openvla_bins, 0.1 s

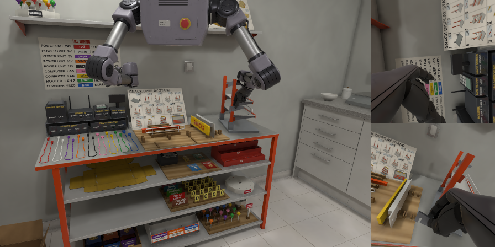R 315 -108 1524, -26 93 25, -9 -28 96, 0, tips 15 41 123, 21 54 125, 5 53 124, -12 43 56, -28 40 51. L -448 -250 1467, -85 42 31, -7 49 -87, 96, tips 15 12 123, 26 -105 124, 5 -106 125, -16 -106 122, -40 -102 103. Base. Camera 555, 2 -96 -29

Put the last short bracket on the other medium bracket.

136 116 134 130 126 124 0 128 128 128 128 128 128 128 128 128 128 128 128 128 128 128 128 128 128 128 128 128 255 128 128 128 128 128 128 128 128 128 128 128 128 128 128 128 128 128 128
